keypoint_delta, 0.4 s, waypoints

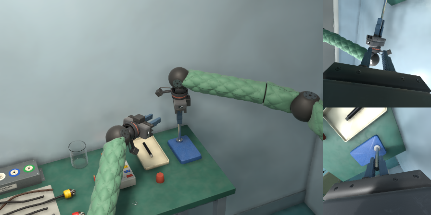R 46 1230 1634, 0 100 0, -8 0 100, 12. L -57 1121 1499, 60 19 78, -79 0 61, 29. Camera 1364, -1 58 81, 100 2 0

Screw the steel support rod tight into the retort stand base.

R499500499501499491500499511 L500500500
